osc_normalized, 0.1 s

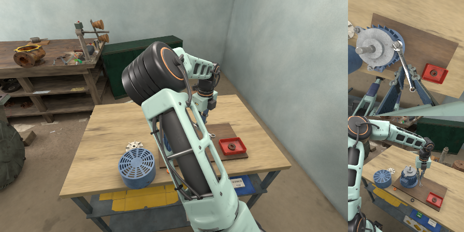R 541 -66 176, -1 -1 -100, 56 -83 1, 13. Base. Head -7 40. Camera 4 125 710, 76 -9 -65, -11 -99 0

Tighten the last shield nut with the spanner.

[0.000, 0.000, 0.000, 0.000, 0.000, 0.000, 0.99, 0.000, 0.000, 0.000, 0.000, 0.000]
